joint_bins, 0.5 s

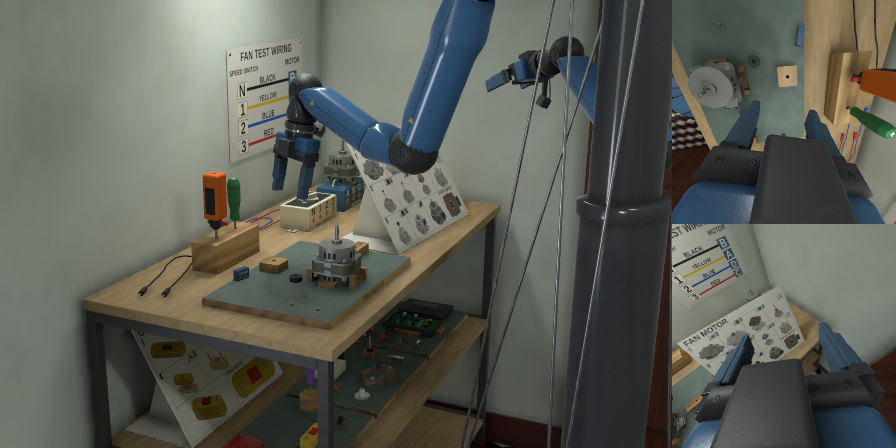R joints -1 -14 144 -1 -65 1, 495 -214 403, 91 0 -42, -1 -100 0, 94. L joints 17 15 98 -9 -107 91, 505 379 206, 4 16 -99, 93 35 10, 66. Torso joints 817. Base. Camera -1265 1230 713, 84 -46 -29, -48 -88 0

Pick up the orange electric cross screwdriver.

128 128 128 128 128 128 255 135 147 115 126 134 47 179 128 128 128 128
